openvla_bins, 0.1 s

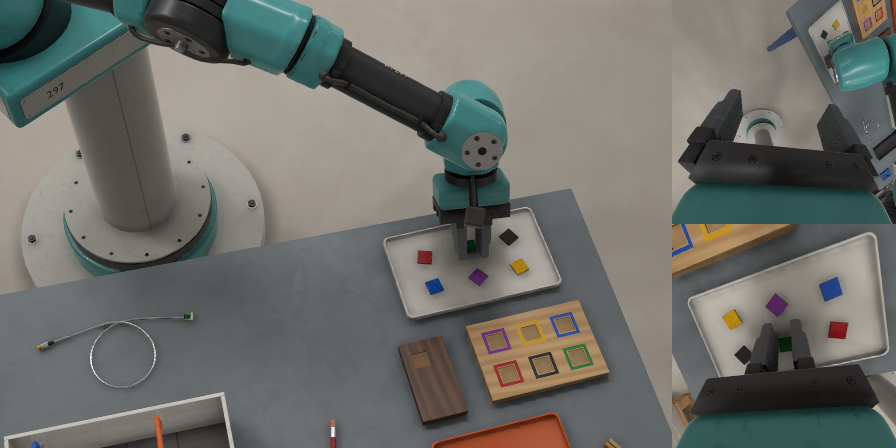R 186 29 1482, 6 89 46, -99 11 -8, 19. L 205 -340 1416, 19 80 57, -54 57 -62, 94. Camera 2094, 1 -53 -85

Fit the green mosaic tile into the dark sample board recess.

127 125 123 128 128 128 0 128 128 128 128 128 128 255
